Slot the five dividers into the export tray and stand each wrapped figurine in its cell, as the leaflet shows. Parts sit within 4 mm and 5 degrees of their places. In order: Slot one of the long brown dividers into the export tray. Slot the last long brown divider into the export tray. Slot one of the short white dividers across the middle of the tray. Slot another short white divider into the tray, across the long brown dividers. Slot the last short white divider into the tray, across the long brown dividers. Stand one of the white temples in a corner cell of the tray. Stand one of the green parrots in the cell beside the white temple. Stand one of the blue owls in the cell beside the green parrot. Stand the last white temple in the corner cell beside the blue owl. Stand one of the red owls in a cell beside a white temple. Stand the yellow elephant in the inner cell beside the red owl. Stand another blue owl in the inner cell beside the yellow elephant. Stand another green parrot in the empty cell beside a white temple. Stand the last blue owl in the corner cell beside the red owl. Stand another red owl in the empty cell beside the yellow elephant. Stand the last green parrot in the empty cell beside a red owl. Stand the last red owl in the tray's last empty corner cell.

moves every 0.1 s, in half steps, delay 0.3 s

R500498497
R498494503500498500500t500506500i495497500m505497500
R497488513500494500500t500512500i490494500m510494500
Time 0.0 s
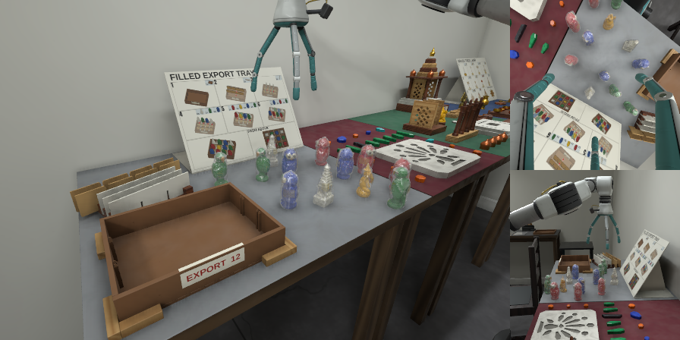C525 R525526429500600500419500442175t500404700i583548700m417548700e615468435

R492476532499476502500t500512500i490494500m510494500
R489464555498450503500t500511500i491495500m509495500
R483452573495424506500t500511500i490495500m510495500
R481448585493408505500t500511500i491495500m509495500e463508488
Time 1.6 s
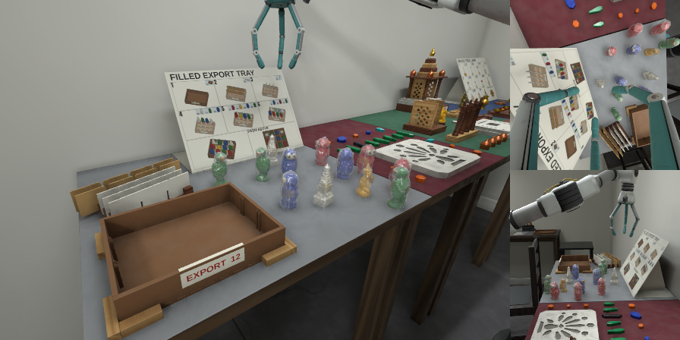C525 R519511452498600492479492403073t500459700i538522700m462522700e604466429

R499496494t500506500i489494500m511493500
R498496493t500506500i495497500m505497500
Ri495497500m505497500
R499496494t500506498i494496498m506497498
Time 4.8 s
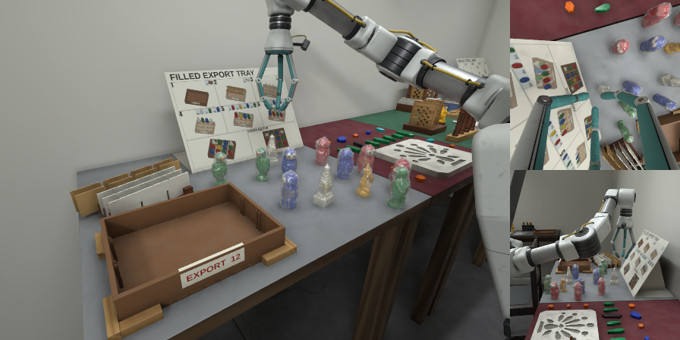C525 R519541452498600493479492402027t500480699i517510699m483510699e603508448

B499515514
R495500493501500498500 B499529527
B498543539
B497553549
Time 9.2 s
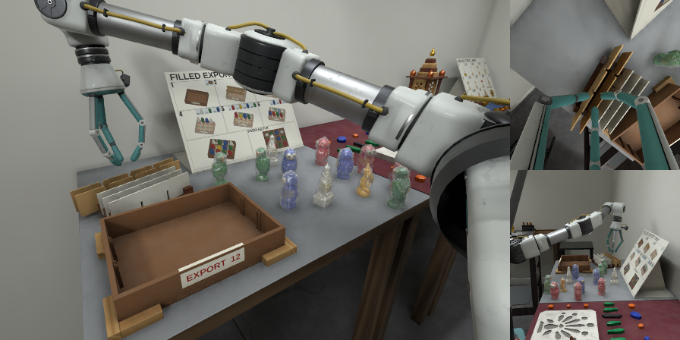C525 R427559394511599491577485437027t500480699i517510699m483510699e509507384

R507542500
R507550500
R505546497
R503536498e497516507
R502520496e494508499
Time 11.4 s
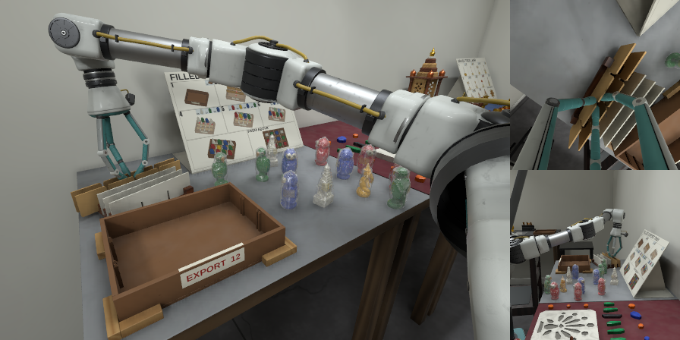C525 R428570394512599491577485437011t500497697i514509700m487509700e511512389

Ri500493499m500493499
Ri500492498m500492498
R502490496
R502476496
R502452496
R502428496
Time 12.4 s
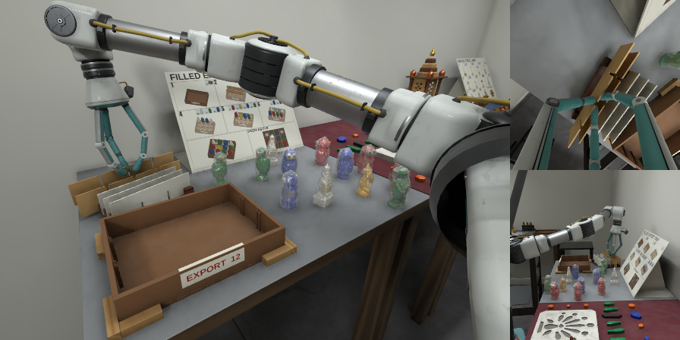C525 R428562394511599491577485437011t500496697i514507699m486507699e510507386

R584480420501516497500e584458568
R603492404498522497500e589468572
R610498397497526495500e587476564
R613498393499528494500e580482554
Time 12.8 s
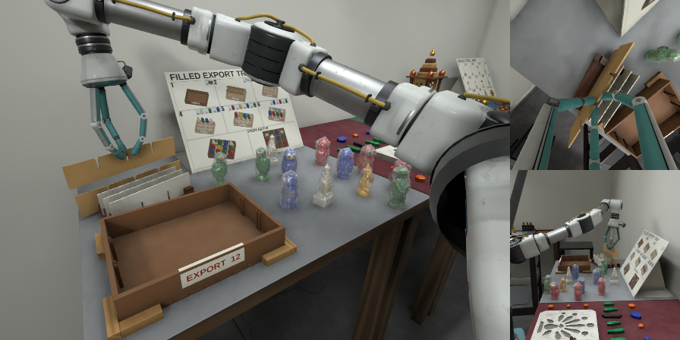C525 R432553389511599491575486436011t500496697i514507699m486507699e515502389

R611498394499528494500e570480541
R606498397497526495500e562480532
R598502407497522495500e551482525
R583506421497516495500e539488518
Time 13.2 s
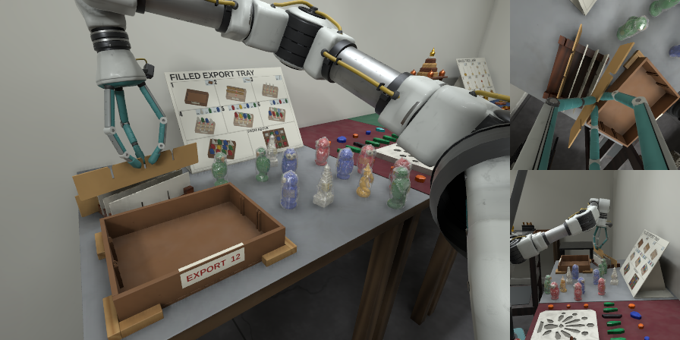C525 R450553374512599490566485426011t500496697i514507699m486507699e530496400

R563510438
R539514460
R520516478
R508514490
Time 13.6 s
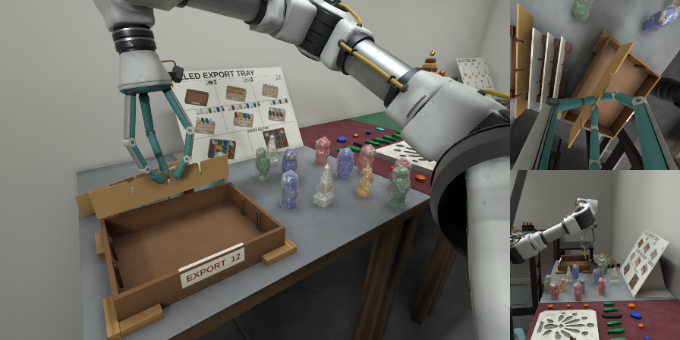C525 R466553358512598488555483418011t500496697i514507699m486507699e540492405

hold
R502504496
R501502497
hold
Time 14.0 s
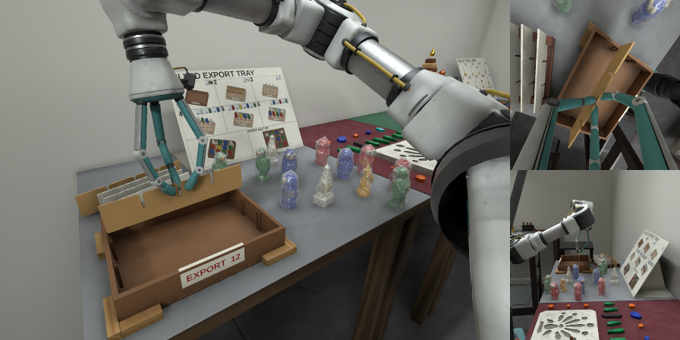C525 R471556353513598487554482418011t500496697i514507699m486507699e542492406

hold
hold
hold
hold
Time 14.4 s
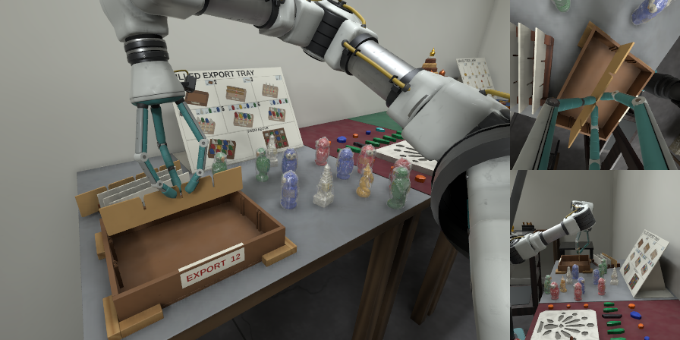C525 R471557353513598487554482418011t500496697i514507699m486507699e542493406

hold
R499498498
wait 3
R501502497501502502500
R503506498
R503508498
R503508498
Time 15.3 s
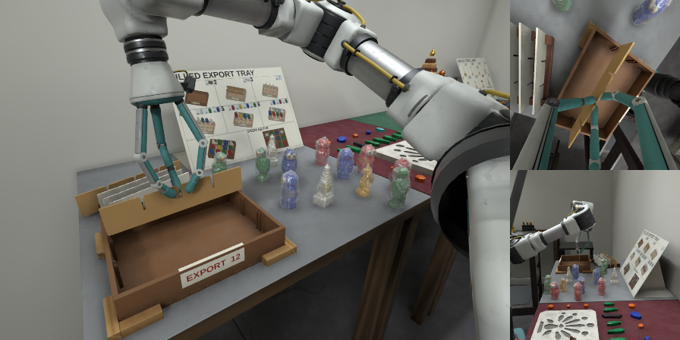C525 R471557353513598487554482418011t500496697i514507699m486507699e542493406

R500508496
R498506497
R497504495
R498502497
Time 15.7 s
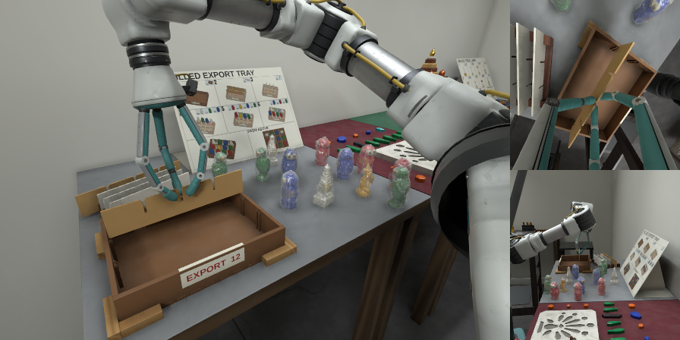C525 R471559353512598487553482417011t500496697i514507699m486507699e542494407

R500504496
R501506497499500503500
R503510498498500504500
R504512500496500505500
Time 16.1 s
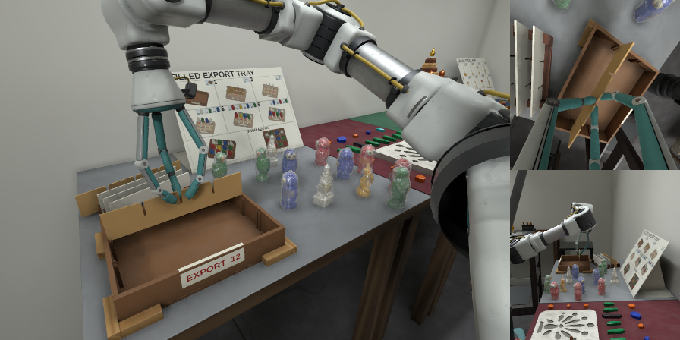C525 R471560353513598487553482417011t500496697i514507699m486507699e542494407

R503510498498500504500
hold
R501500497
hold
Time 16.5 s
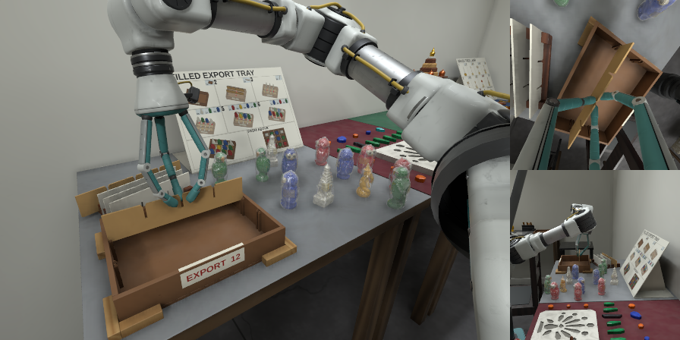C525 R471561353511598485554482417011t500496697i514507699m486507699e543496408

hold
R501506497e501502502
R501514497e500508504
R501524497e501510506
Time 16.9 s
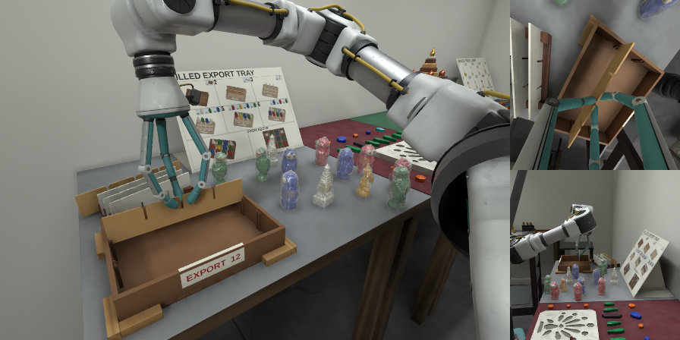C525 R471562353510598485554482418011t500496697i514507699m486507699e544496409

R501530497
R501532497
R501528497
R501522497
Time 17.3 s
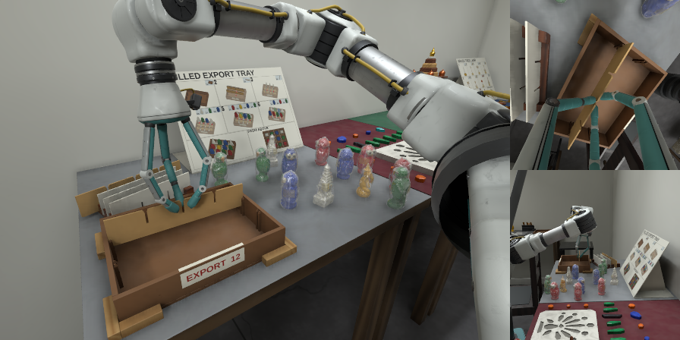C525 R471565353510598485554482418011t500496697i514507699m486507699e544497409

R501514497
R501506497
hold
hold
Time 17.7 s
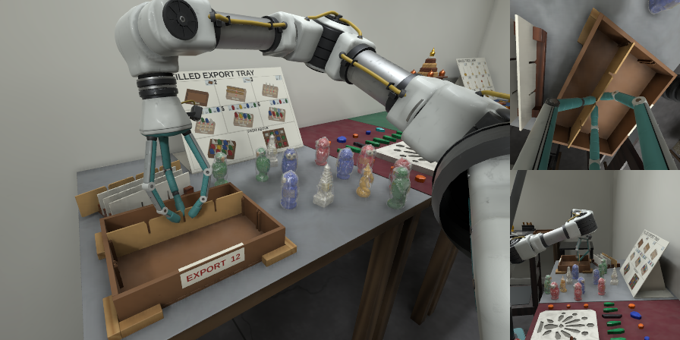C525 R471570353510598485554482418011t500496697i514507699m486507699e543499410

hold
R501498497t500504499i500501500m500501500
Rt500499500i500500499m500501500
R502498496i501500500m499500500
Rt500498500i502499500m498499500
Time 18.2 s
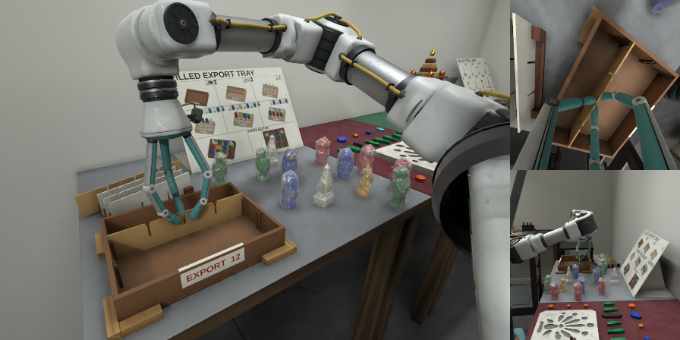C525 R471570353510598485554482418011t500496697i514507699m486507699e543499410

R501498494t500498500i503500500m497500500
R501496494t500497500i503501500m497501500
R501484494t500489501i505503500m496503500
R501464497i503502500
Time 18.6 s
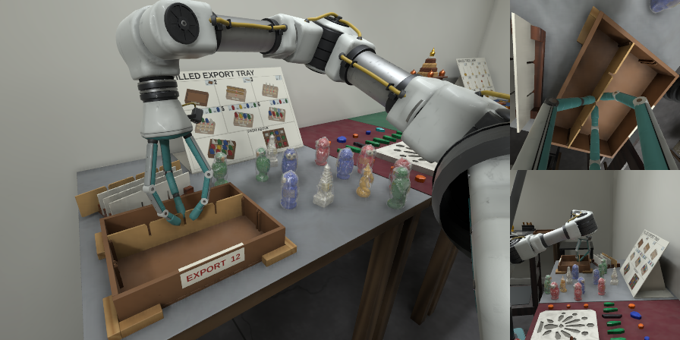C525 R472570353510598485554482418014t500493697i515508699m485508699e543499410

R491432505t500492501i500501500m500501500e501476490
R480408517500496500500t500497501e494464483
R454406540501490502500
R429420565503482501500
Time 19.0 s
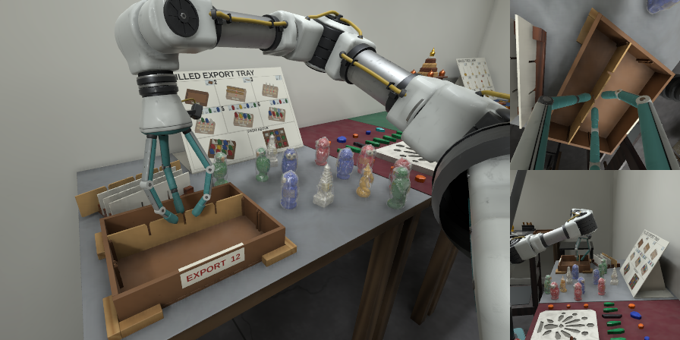C525 R471567353510598485554482418028t500483698i519510699m481511699e544499410

R409450585503478501500e443510472
R397476596503476501500e430520466
R395492600504474502500e421524459
R395498600504474502500e418528452
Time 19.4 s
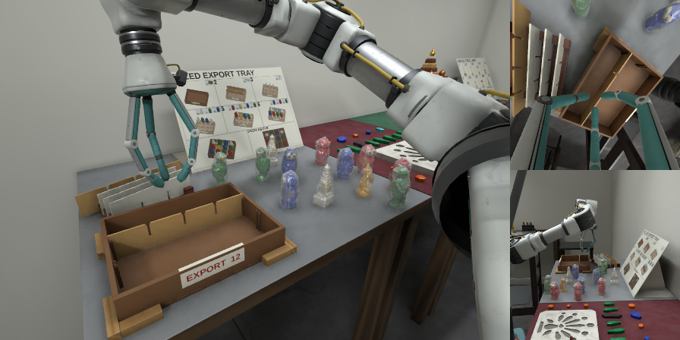C525 R461552363510599486560483422028t500481699i518510699m482510699e538494405

R399512595504476502500e414532445
R408526587504478502500e415536442
R431542566504484502500e433542457
R453552546504488502500e454540472
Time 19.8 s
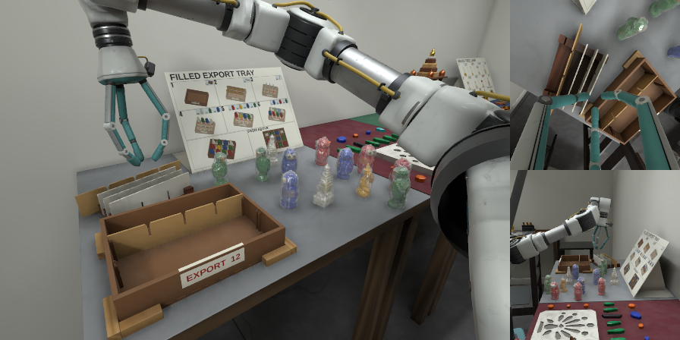C525 R446551378512599488570483430028t500481699i518510699m482510699e529497400

R477550524
R489538509
R497524499
hold
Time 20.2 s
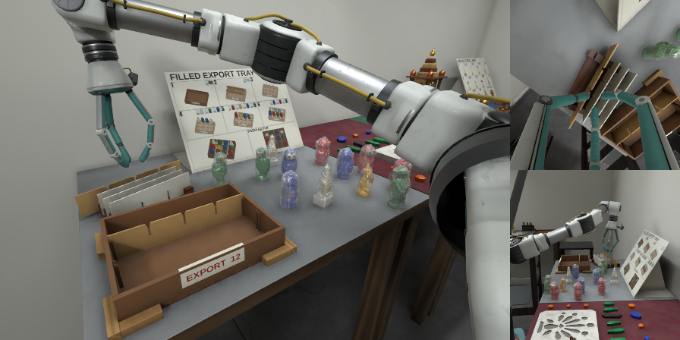C525 R434560389512599490576484437028t500481699i518510699m482510699e516504392

hold
hold
R503506498
R506514501
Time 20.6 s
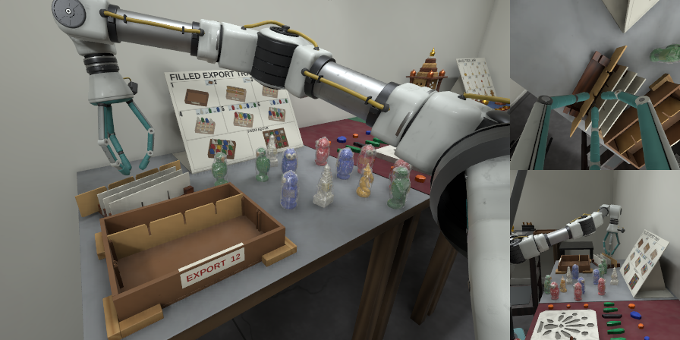C525 R433563390512599491577485438028t500481699i518510699m482510699e516505392

R506526501
R506530501
R504528500
R502520499
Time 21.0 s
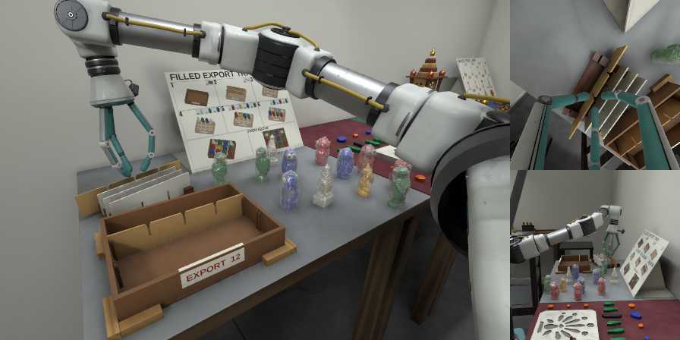C525 R434565390512599491577485438028t500481699i518510699m482510699e517506394

R501510497
hold
hold
hold
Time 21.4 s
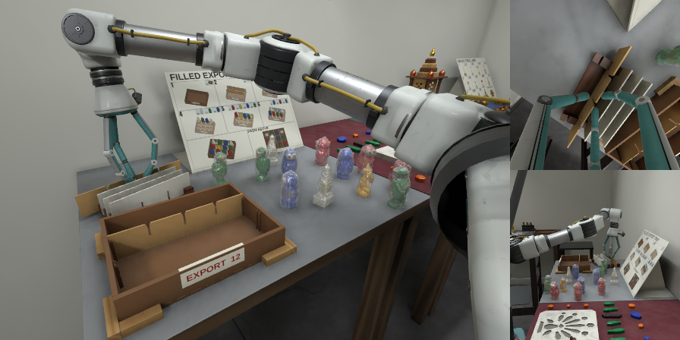C525 R434569391512599491577485437028t500481699i518510699m482510699e518509395

Rt500503501i496498500m504498500
Rt500509498
Rt500510497
Rt500510497
Rt500508498
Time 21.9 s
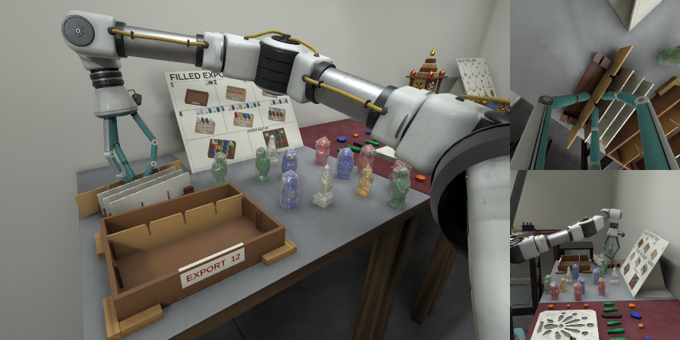C525 R434570391512599491577485437020t500485699i515509699m485509699e518509395

Rt500507499
Rt500507499i499499501
Rt500507498i499498501m501498500
Rt500508498i498496501m501496500
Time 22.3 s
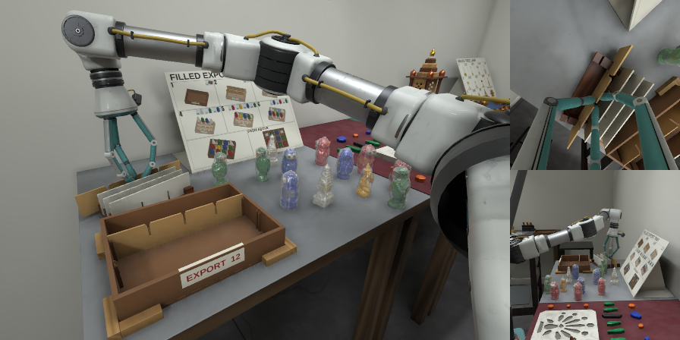C525 R434570391512599491577485437013t500495696i514509699m486509699e518509395

Ri498494500m502494500
Ri497492498m502492499
Ri498491497m502491498
Ri500492497m502490497
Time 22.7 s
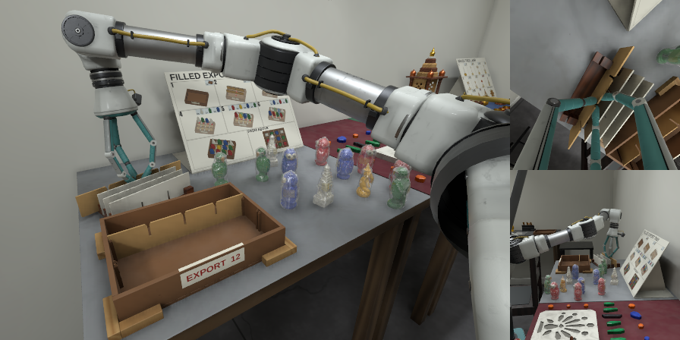C525 R434569391512599491577485437011t500498697i514509701m486510700e518509395

hold
R502490496
R502472496
R502448496e491478482
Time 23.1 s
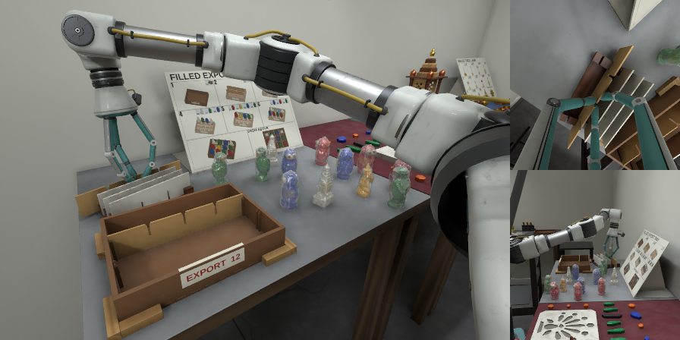C525 R434569391512599491577485437011t500497697i514508700m487508700e518509395

R502422496e488468472
R510414489e497462476
R524424474500502500500e509464492
R546446448500506500500e536472520
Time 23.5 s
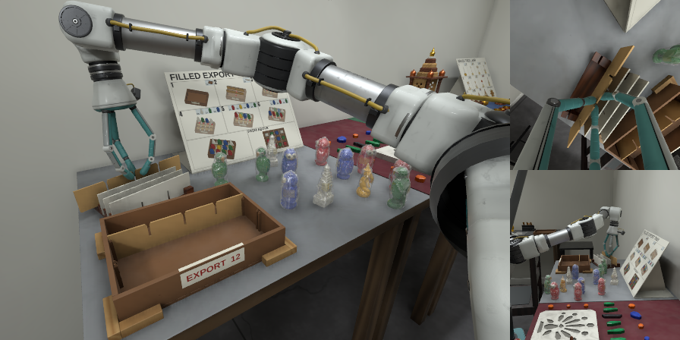C525 R434563390512599491577485437011t500497697i514508699m486507700e517505393

R573470420499512498500e560476543
R594486397501518497500e572478552
R607494384500522496500e573474546
R613496379500526496500e570478541
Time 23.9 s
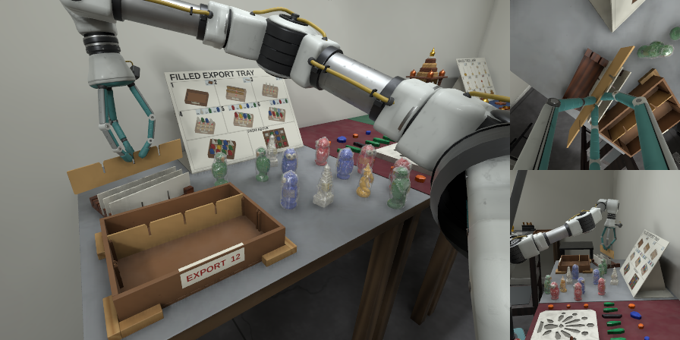C525 R438553386511599491575485436011t500497697i514508699m486507700e520500393

R614498376499526494500e561474530
R612500377499526494500
R608498382497526495500e549472514
R599500390497522495500e541476510
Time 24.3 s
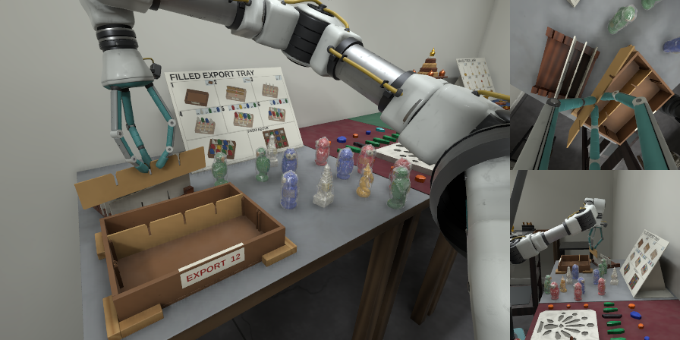C525 R458552365511599490565485426011t500497697i514508699m486507700e535494403

R586506407e530484507
R564512428498508497500e518494506
R542516453e511502507
R522516475
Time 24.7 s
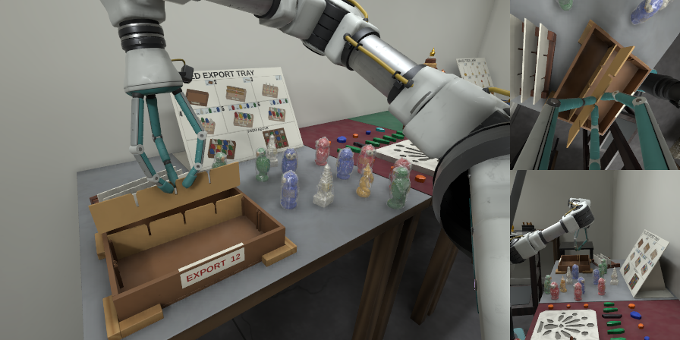C525 R475553346512599488555483418011t500497697i514508699m486507700e543489404

R509514488
hold
R501504497
hold
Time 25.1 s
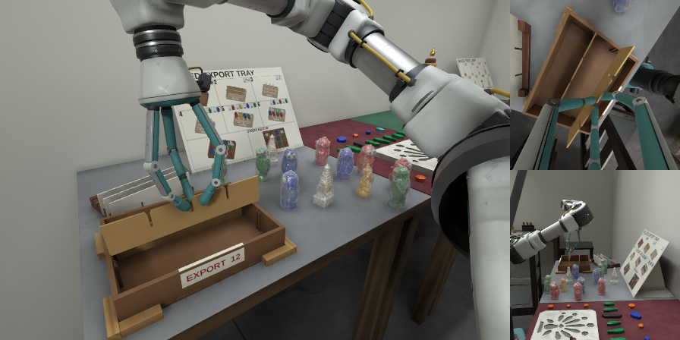C525 R480556341512598487554483417011t500497697i514508699m486507700e544489405

R501500497
hold
hold
hold
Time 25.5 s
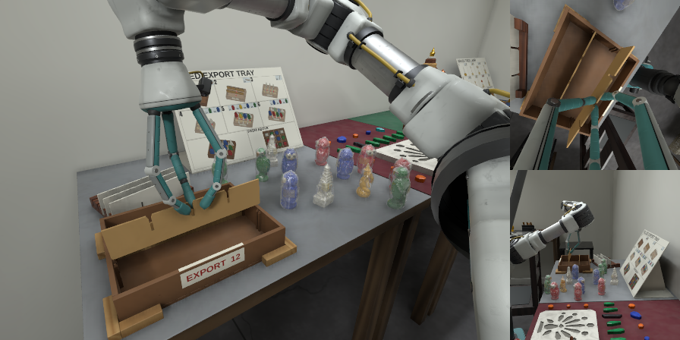C525 R480556341513598487554482417011t500497697i514508699m486507700e544489405

R503502498499498503500
R506504499500496504500
R506508499
R505508497
R501508497
R498506497
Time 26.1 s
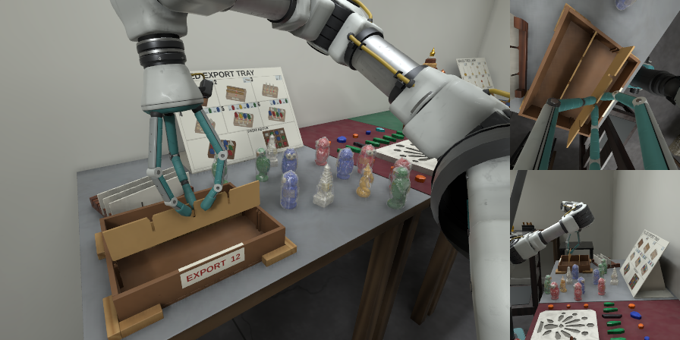C525 R481557341511599487555483418011t500497697i514508699m486507700e545490406

R498504497
R500504496
R501506497498500501500
R502508496
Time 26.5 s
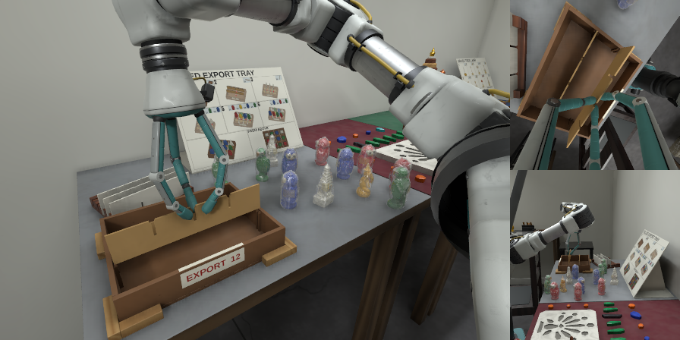C525 R481559341511599487555483418011t500497697i514508699m486507700e545491406

R503510498498500504500
R503512498498500504500
R502508499498500504500
R502504499
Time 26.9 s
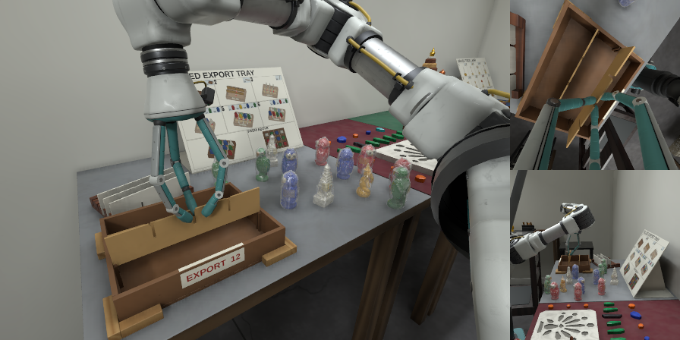C525 R481560341511599486555483419011t500497697i514508699m486507700e545491407

hold
hold
hold
R501506497
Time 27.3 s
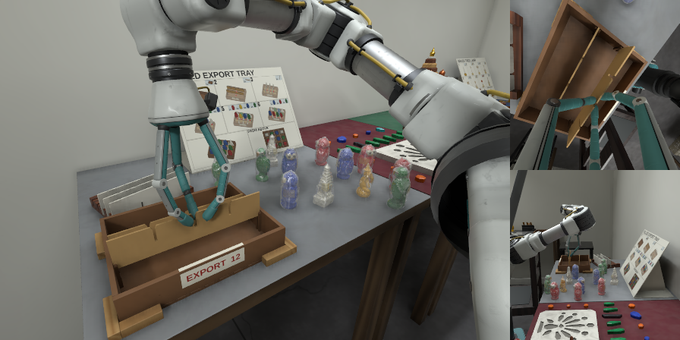C525 R481562341509599485556483419011t500496697i514508699m486507700e546493408

R501514497e505506504
R501524497
R501530497
R501532497
R501530497
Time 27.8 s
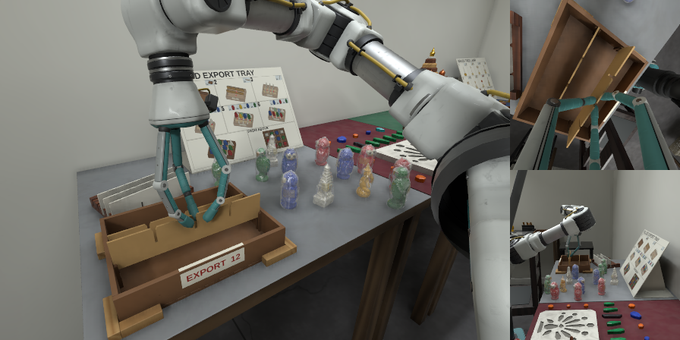C525 R481563341509599485556483419011t500496697i514508699m486507700e546493408

R501522497
R501514497
hold
hold
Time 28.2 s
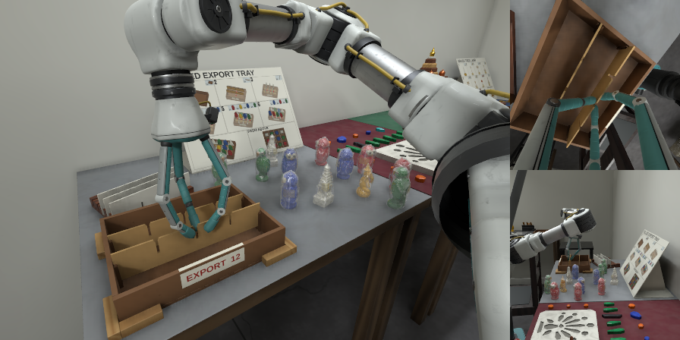C525 R481568341509598485556483419011t500496697i514508699m486507700e545495409

hold
Rt500506498i499500500m500501500
R502498496t500502499i499500500
Rt500499500i501500500
R503498493t500498500i502499500m499499500
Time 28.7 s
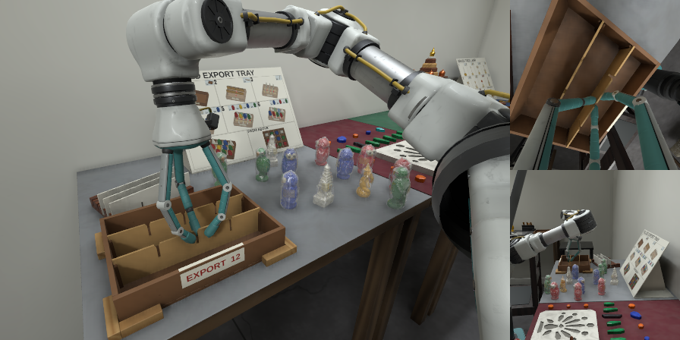C525 R481570341509599485556483419011t500496697i514509700m486508700e545496409

R503498493t500498500i503500500m498500500
R503496493t500498500i503501500m497501500
R501482494t500493501i505503500m495503500
R499464498t500487501i503502500m497502500
R485434514501498502500t500489501i501501500m500501500e506476491
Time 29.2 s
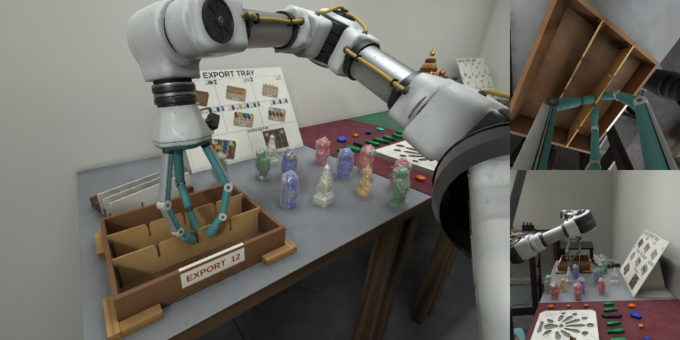C525 R481570340509599485556483419017t500492698i516509700m484508700e545496409

R466412533501496502500t500495501i498499500e502474487
R442416562501490502500e487484487
R419438585502484499500e470502486
R403464605502480499500e457520487
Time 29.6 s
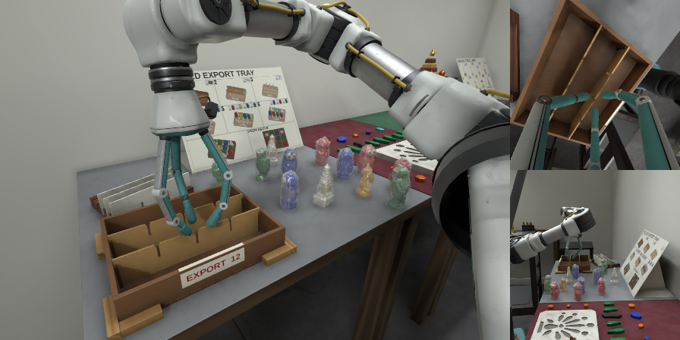C525 R479561343508599485557483419029t500480699i519510700m482510700e546493408

R397484611503478501500
R394494615503476501500e438532480
R396498613504476502500e434530473
R397504611506478501500e425528462
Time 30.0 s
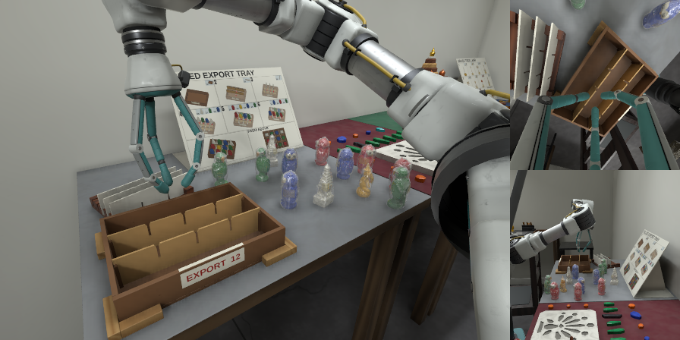C525 R464554359510599486564483425027t500480700i518510700m483510700e540494406

R403512602506480501500e425534459
R420530584506484501500e433536464
R443544561504490502500e451538478
R467544534e473530491
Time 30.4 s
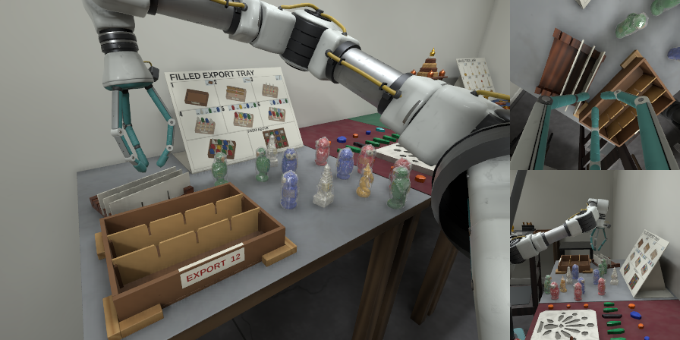C525 R449554375511599488573484433027t500480700i518510700m483510700e532497402

R485538514
R495524503
R500512500
hold
